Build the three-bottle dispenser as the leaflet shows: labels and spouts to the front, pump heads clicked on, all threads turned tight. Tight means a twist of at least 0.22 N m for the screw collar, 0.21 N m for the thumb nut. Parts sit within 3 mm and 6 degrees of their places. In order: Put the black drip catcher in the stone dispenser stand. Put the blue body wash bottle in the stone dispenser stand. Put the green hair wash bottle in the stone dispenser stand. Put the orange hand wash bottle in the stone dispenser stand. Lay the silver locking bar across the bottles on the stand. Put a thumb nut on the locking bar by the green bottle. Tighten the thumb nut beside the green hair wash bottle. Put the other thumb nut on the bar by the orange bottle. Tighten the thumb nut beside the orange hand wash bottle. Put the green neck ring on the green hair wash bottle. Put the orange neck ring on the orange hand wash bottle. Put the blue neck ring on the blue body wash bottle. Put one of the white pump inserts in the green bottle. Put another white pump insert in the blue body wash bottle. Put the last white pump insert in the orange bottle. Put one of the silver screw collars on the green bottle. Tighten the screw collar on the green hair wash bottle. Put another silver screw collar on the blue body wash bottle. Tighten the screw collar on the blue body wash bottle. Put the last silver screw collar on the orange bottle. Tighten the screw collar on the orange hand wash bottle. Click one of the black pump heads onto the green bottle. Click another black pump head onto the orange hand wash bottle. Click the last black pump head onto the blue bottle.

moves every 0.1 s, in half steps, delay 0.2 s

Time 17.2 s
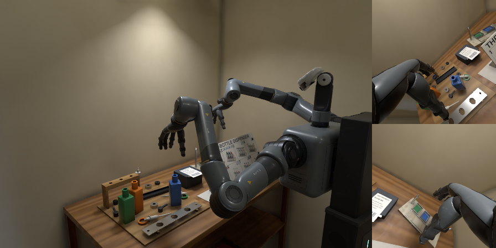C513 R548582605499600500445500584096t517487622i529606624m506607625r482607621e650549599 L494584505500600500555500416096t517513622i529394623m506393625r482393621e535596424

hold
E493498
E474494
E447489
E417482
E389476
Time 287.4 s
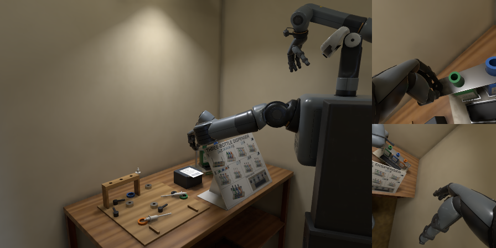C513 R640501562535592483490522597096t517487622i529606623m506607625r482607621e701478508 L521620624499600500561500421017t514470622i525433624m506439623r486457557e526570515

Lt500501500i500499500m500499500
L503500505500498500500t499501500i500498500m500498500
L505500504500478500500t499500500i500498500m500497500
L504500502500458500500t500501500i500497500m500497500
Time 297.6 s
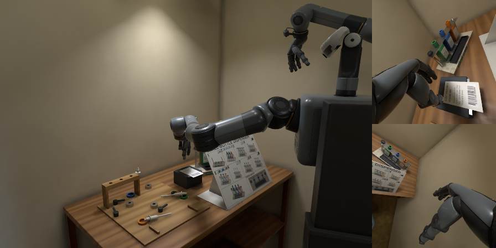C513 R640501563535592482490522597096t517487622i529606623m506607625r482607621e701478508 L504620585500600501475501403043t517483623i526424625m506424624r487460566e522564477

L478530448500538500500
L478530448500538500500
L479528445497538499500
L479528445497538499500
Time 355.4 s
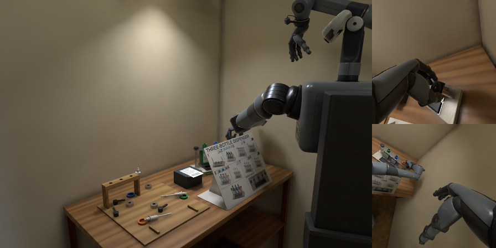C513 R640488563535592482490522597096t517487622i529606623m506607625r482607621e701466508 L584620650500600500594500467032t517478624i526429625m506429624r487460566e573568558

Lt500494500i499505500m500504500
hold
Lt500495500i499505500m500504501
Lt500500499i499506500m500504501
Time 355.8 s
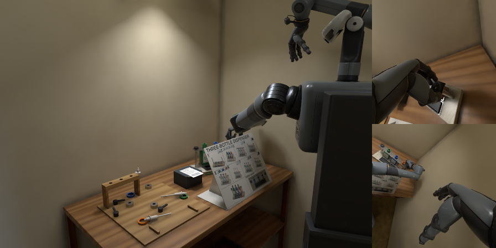C513 R641488563535592482490522597096t517487622i529606623m506607625r482607621e701466508 L584620650500600500594500467027t517475624i525431625m506431624r487460566e573568558

Lt500496499i500502499m500501499
Lt501489497i500505498m500503498r500500498
Lt501482495i499507497m500506497r500500497
Lt502481495i499508498m500507498
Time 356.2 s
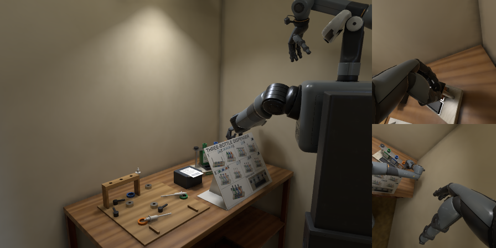C513 R640488563535592482490522597096t517487622i529606623m506607625r482607621e701466508 L584620650500600500594500467024t517474624i525434625m506434625r487460566e573568558

L500498500500522500500m500507497r500500497
L498500501500560500500i499509498r500500497e429496472
L497500502500588500500m500508497
L497500502500598500500r500500497
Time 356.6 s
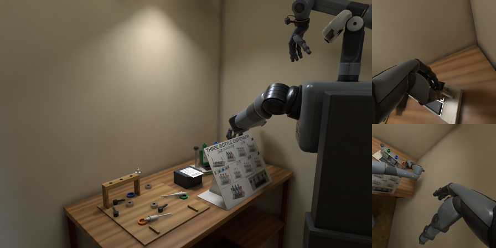C513 R641488563535592482490522597096t517487622i529606623m506607625r482607621e701466508 L584620650500600500589500455021t517471623i525435624m506434624r487460562e571568557

L497502502499598498500
L498502501497600499500
L499502503500600500500i499507498m500506498r500499498e443460475
L499504503499596498500
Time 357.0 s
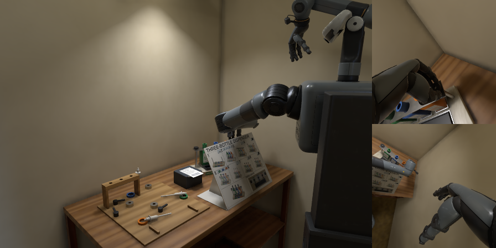C513 R640488562535592482490522597096t517487622i529606623m506607625r482607621e701466508 L584620649500600499536499407021t517472624i525435624m506435624r487460559e552565548

L498502501499590498500
L497504502499582498500r500499499
L497504502499576498500
L498504501499570498500
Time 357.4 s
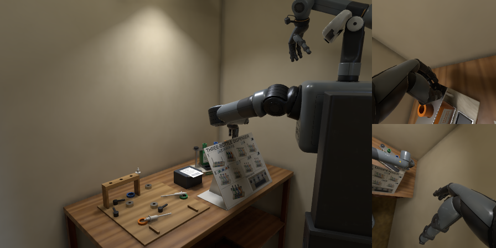C513 R640488562535592483490522597096t517487622i529606623m506607625r482607621e701466508 L584620649500600500468499405021t518472624i525435624m506435624r487458557e543557545

L500504500499568498500
L500504500499566498500
L503504501499554498500t499482495r500499500
L503502501500528500500
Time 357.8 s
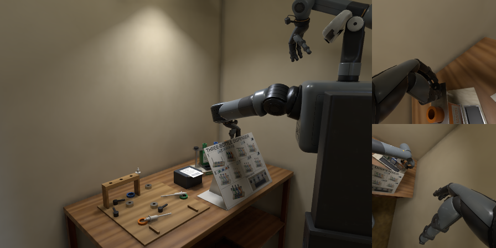C513 R641488563535592483490522597096t517487622i529606623m506607625r482607621e701466508 L584620649500600500425500434021t518472624i525435625m506435624r486458557e547554549

hold
hold
hold
Lt501490498i500504499m500504499
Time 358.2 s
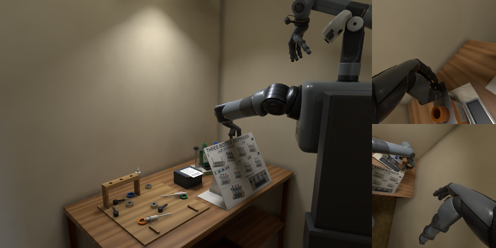C513 R640488563535592482490522597096t517487622i529606623m506607625r482607621e701466508 L584620649500600501414500449021t517472624i525435624m506434624r486457557e552555553

Lt500499500i500501500m500501500
L501504502498498501500t500501500i500499500m500499500
L501504502498494501500t500501500i500498500m500498500
L498504501500472500500t500501500i500497500m500497500
L498502501500448500500t500501500i500497500m500497500
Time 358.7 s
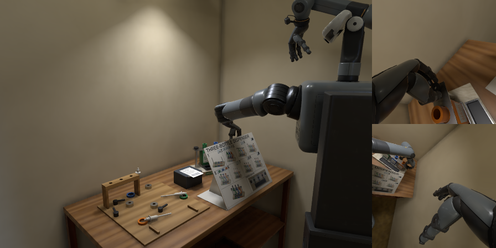C513 R641488563535592482490522597096t517487622i529606623m506607625r482607621e701466508 L584620649500600500415500448024t517474624i525434625m506433624r486457557e552555554

L500500500500438500500t500503499i500497500
L500498500503436501500
L503500501503430501500i500498500e482518471
L503500501502422499500t500501500m500499500r500502504
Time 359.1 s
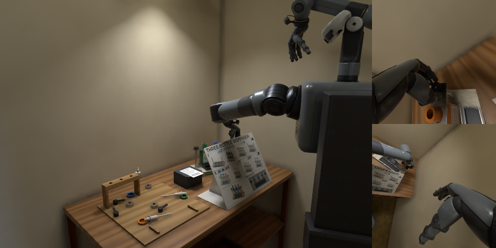C513 R640488563535592482490522597096t517487622i529606623m506607625r482607621e701466508 L584620650499600499440499420030t516476623i526430625m506430624r486457557e546554549

L503500501502414499500r500501505
L501500502503408501500r500501505
L501500502503404501500m500499500r500501505
L500498500503402501500r500501504
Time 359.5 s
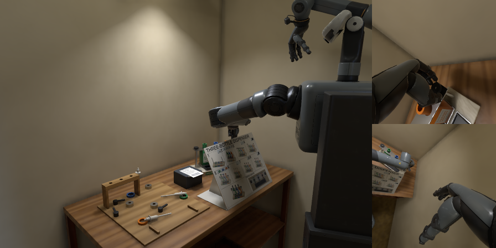C513 R640488563535592482490522597096t517487622i529606623m506607625r482607621e701466508 L584620649500600499496499400032t516478623i526429625m506429624r487458561e544559545

L500498500501400502500r500501504
L500498500501400502500
L502500499498400501500
L501500497498408501500
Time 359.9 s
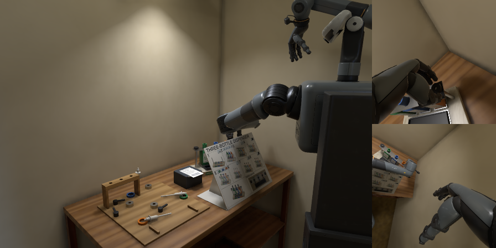C513 R640488563535592482490522597096t517487622i529606623m506607625r482607621e701466508 L584620650501600501564500423033t516478623i526429625m506429624r487460566e555567549

L502500496499444503500
hold
hold
hold
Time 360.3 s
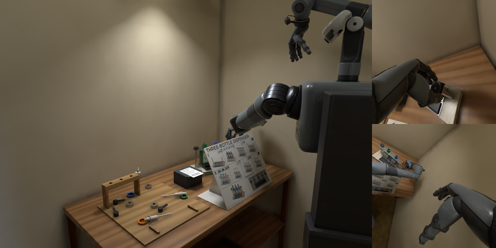C513 R641488563535592482490522597096t517487622i529606623m506607625r482607621e701466508 L584620650500600501594500467033t516478623i526429625m506429624r487460567e572569557

hold
hold
hold
hold
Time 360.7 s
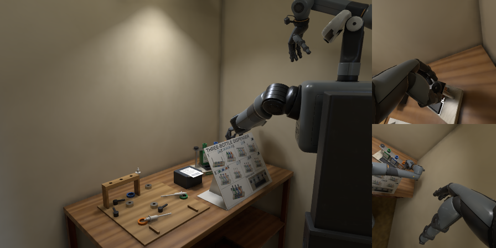C513 R640488563535592482490522597096t517487622i529606623m506607625r482607621e701466508 L583620650500600500594500467033t516478623i526429625m506429624r487460567e573569557

L500500500
hold
hold
hold
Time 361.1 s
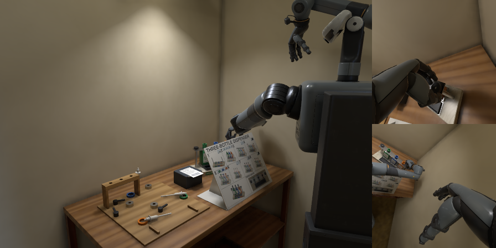C513 R640488563535592482490522597096t517487622i529606623m506607625r482607621e701466508 L584620650500600500594500467033t516478623i526429625m506429624r487460567e573569557

Lt500496500i500505500m500504500
hold
Lt500496500i500505500m500504500
Lt500496500i500505500m500504500
Lt500501500i500505500m500504500
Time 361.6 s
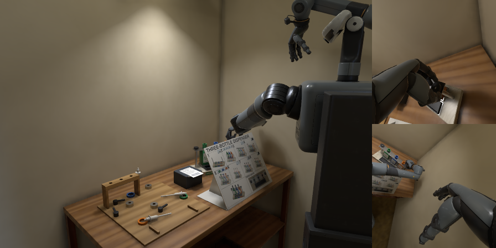C513 R641488563535592482490522597096t517487622i529606623m506607625r482607621e701466508 L584620650500600500594500467026t516475623i525433625m506432624r487460567e573569557

Lt501500500i500501500m500501500
Lt501493499i500503499m500502499r500500499
Lt501485497i500506498m500505498r500500497
Lt501481495i499509497m500507497
Lr500500497
L500500500500522500500t502482495i499511497m500509497r500500497e471496492
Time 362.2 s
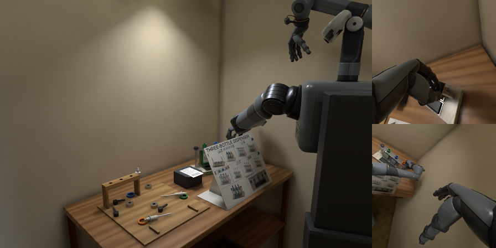C513 R640488563535592482490522597096t517487622i529606623m506607625r482607621e701466508 L584620650500600500594500467022t517473623i525435625m506434624r487460566e573569557

L498500501499560498500r500500497
L498502501499588498500i499510497r500500497
L498502501500598500500r500500497
L498502501498598501500e418476458
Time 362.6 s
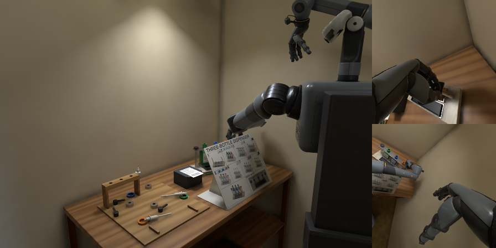C513 R641488563535592482490522597096t517487622i529606623m506607625r482607621e701466508 L584620650500600500585500448021t516472623i525436625m506435624r487460562e566568555

L498504501498598501500r500499498
L498504501499598498500
L498504501499598498500
L498504501499590498500r500499499
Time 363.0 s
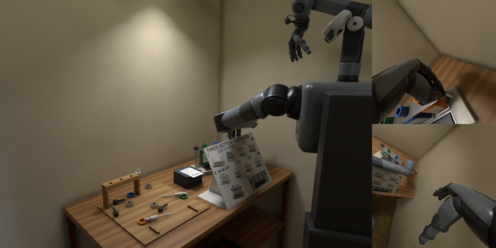C513 R640488563535592482490522597096t517487622i529606623m506607625r482607621e701466508 L584620650499600500537500407020t517473624i525436625m506435624r487460559e549564546

L497504502499582498500
L497504502497576499500
L498504501497570499500
L498504501499566498500
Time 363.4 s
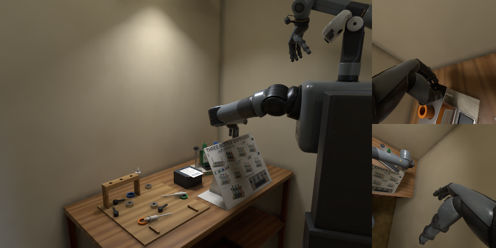C513 R640488562535592483490522597096t517487622i529606623m506607625r482607621e701466508 L584620649500600500461500408020t517473624i525436624m506436624r487458557e543556545

L498504501499566498500
L500504500499552498500t500482494r500499499
L500504500499528498500
hold
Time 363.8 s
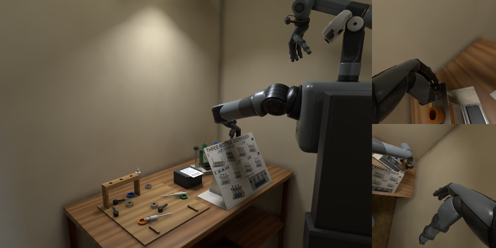C513 R641488563535592483490522597096t517487622i529606623m506607625r482607621e701466508 L584620649500600500421500439020t518473624i525436624m506436624r487458557e549555551

hold
Lt500485496i500507498m500506498
L500504500498498501500t500494499i500503499m500502499
Lt500501500i500499500m500499500
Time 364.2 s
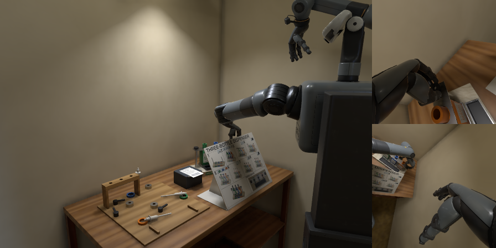C513 R641488563535592482490522597096t517487622i529606623m506607625r482607621e701466508 L584620649501600500414501449021t517473623i525436624m506435624r486457556e552555554

L500504500498494501500t500501500i500499500m500499500
L498504501500472500500t500502500i500498500m500498500
L498504501501450502500t500502500i500498500m500498500
L498500501501438502500t500503500i500496500m500496500
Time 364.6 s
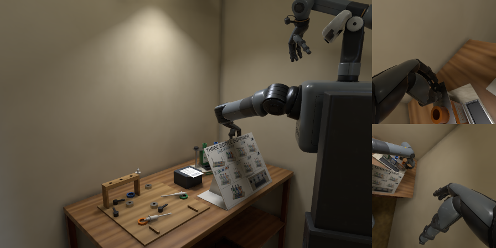C513 R641488563535592482490522597096t517487622i529606623m506607625r482607621e701466508 L584620650500600500417500445024t517475623i525435625m506434624r486457556e552555553

L498498501502434499500i500497500m500497500
L501500502502428499500t500501500r500500501e482516471
L503500501502422499500i500498500m500499500r500501505
L503500501502414499500m500499500
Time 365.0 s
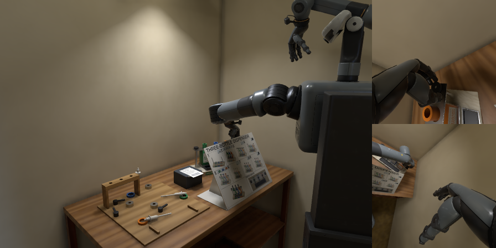C513 R640488563535592482490522597096t517487622i529606623m506607625r482607621e701466508 L583620650500600500451499413031t517478623i526431625m506430624r486457556e544555547

L501498502503408501500r500501505
L501500502503404501500r500501505
L501500502503402501500r500501504
L500500500501402502500r500501504
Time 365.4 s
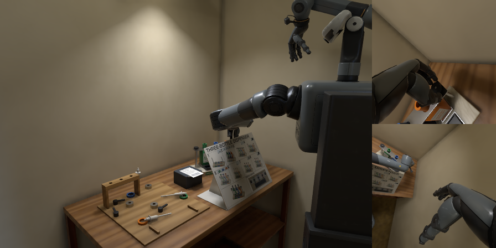C513 R640488563535592482490522597096t517487622i529606623m506607625r482607621e701466508 L584620650500600500514500401032t517478623i526429625m506429624r487458562e546562544

L502498499498400501500r500501502
L502498499498402501500
L503498498499408503500
L502500496499444503500
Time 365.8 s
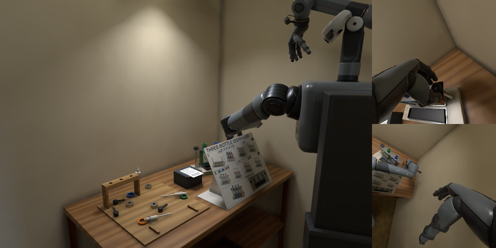C513 R640488563535592482490522597096t517487622i529606623m506607625r482607621e701466508 L584620650501600500578499437032t517478623i526429625m506429624r487460566e560569551

L502500496498480501500
hold
hold
hold
